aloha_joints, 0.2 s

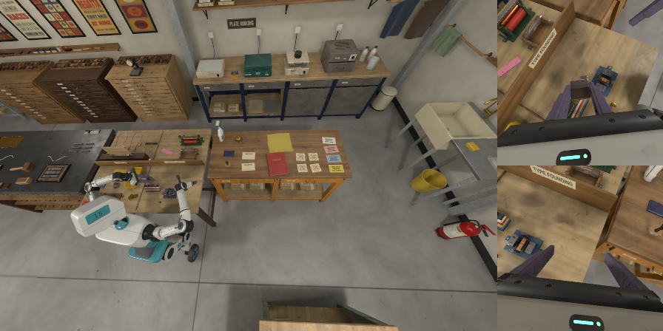R joints -22 120 34 110 -67 57 11, 508 -296 182, 47 22 -86, 42 -91 0, 128. L joints 108 38 -76 108 -83 82 28, 476 59 223, 36 -36 -86, -71 -71 0, 44. Torso joints 314. Base. Camera -9 -1036 1601, 48 14 -86, 18 -98 -6
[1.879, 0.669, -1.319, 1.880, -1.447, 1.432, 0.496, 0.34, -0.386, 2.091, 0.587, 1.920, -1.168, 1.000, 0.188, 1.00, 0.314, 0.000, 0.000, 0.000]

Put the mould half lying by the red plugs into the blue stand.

[1.803, 0.656, -1.318, 1.902, -1.445, 1.372, 0.357, 0.25, -0.385, 2.090, 0.587, 1.921, -1.169, 1.000, 0.189, 1.00, 0.314, 0.000, 0.000, 0.000]
